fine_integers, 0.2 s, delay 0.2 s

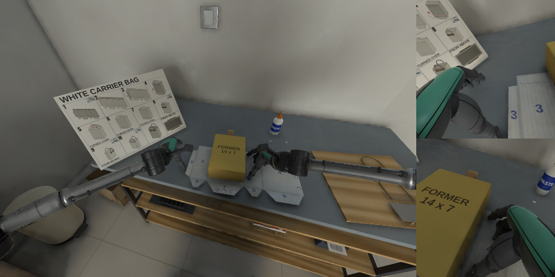R 552 -169 11, 8 47 -88, 99 -17 0, 72, tips 15 -12 123, 16 107 123, 6 43 74, -10 40 67, -22 39 60. L 593 111 30, 30 -27 -92, -94 -25 -23, 96, tips 15 12 123, 21 -106 124, 4 -107 125, -12 -106 122, -28 -104 102. Base. Head 0 34. Camera 153 0 527, 74 0 -68, 0 -100 0
55239,-16922,1121,-21235,-17854,-5308,7225,1538,-1219,12304,1647,10669,12327,584,4344,7405,-1023,4000,6659,-2177,3938,5955,59280,11059,3049,23744,-19144,6407,9600,1500,1218,12300,2109,-10586,12411,388,-10683,12525,-1244,-10647,12156,-2834,-10423,10233,0,0,0,-22,5929

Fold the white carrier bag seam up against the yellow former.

55142,-16923,783,-21226,-17806,-5206,7187,1471,-1233,12322,1425,10476,12328,582,4343,7395,-1026,4011,6665,-2155,3939,5952,59288,10954,2701,23718,-19114,6400,9600,1501,1238,12328,2104,-10615,12442,381,-10690,12485,-1253,-10711,12137,-2836,-10442,10238,5,27,-3,-24,5929
